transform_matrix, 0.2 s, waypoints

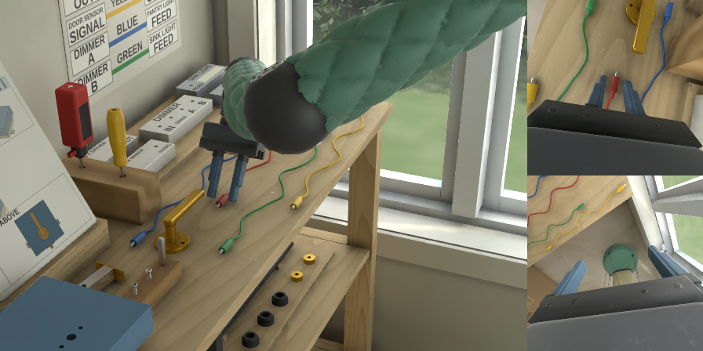R 637 -68 341, 0 0 -100, 0 -100 0, 110. L 721 390 20, -19 54 -82, 94 33 0, 30. Camera -252 1356 795, 59 -65 -48, -75 -66 -2
right matrix: 1.000 -0.001 -0.002 0.637 -0.001 -1.000 -0.001 -0.068 -0.002 0.001 -1.000 0.341; gripper: 0.110
left matrix: -0.274 0.943 -0.191 0.721 0.770 0.333 0.544 0.390 0.577 0.002 -0.817 0.020; gripper: 0.030

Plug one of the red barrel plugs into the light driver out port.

right matrix: 1.000 -0.001 -0.001 0.637 -0.001 -1.000 0.000 -0.068 -0.001 0.000 -1.000 0.341
left matrix: -0.273 0.943 -0.190 0.720 0.770 0.333 0.544 0.390 0.576 0.003 -0.817 0.017
